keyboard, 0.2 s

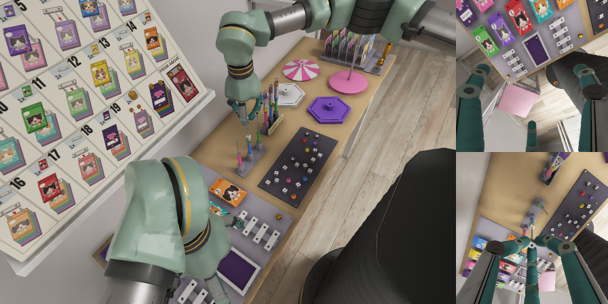R -17 494 501, 0 100 0, 79 0 -61, 11, tips 0 -13 146, 12 7 147, -11 6 147. L -91 442 109, 0 100 0, 60 0 80, 142, tips 0 82 147, 71 -41 147, -71 -41 147. Camera 699, -11 79 61, 99 14 0

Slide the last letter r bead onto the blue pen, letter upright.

R> f10 w1 x11
